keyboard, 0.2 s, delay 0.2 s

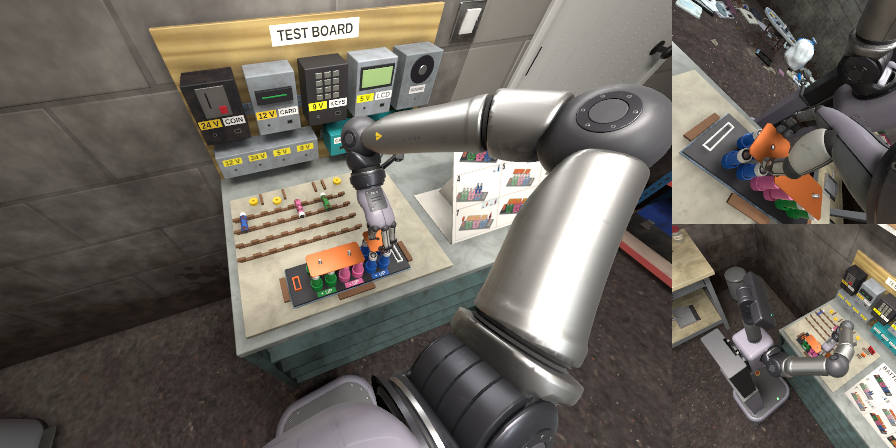R 90 419 295, 3 100 -1, 31 -2 -95, 39, tips 12 14 104, 20 65 105, 6 67 105, -8 36 48. Base. Head -25 52. Camera 1385, 0 79 61, 100 0 0

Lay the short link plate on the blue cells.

> f6 x15
